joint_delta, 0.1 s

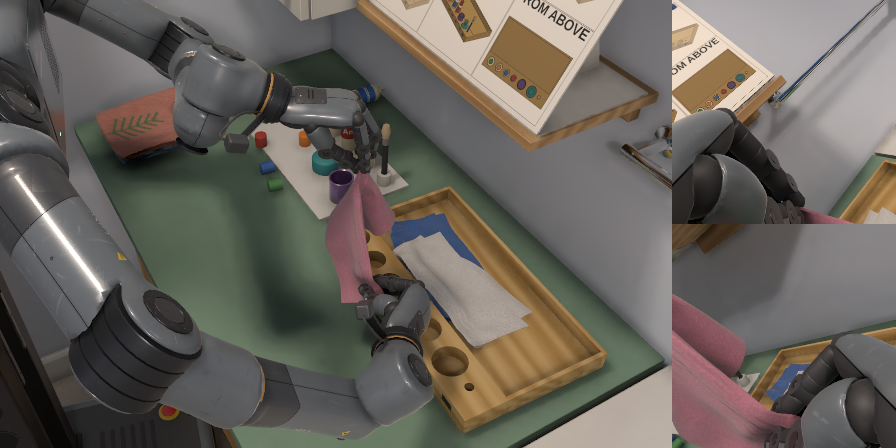R joints 39 75 -86 83 13 51 117, 504 -232 162, -31 86 -40, 94 33 -1, 0, tips 16 38 124, 24 51 125, 6 50 125, -13 48 121. L joints 50 10 -66 109 -9 -92 70, 506 -159 336, 42 -8 -90, -88 20 -43, 0, tips 16 -39 123, 24 -49 124, 6 -49 123, -13 -47 121. Torso joints 744. Camera 261 -930 991, 19 70 -69, 96 -27 -1

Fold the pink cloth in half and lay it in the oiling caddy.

Rt507539479i498476488m500488493r500500500 Lt506464481i498520490m500509496r500500500
